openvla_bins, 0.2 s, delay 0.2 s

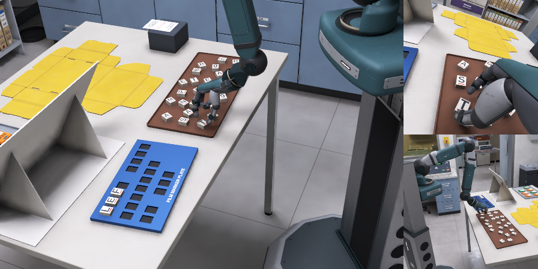R 3 -53 1554, -22 91 36, -71 -40 58, 21, tips 15 21 124, 15 72 125, 6 44 74. Base. Camera 937, -5 -79 -61

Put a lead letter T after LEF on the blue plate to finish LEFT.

128 133 132 128 128 128 32 128 136 128 128 120 128 128 128 128 128 128 128
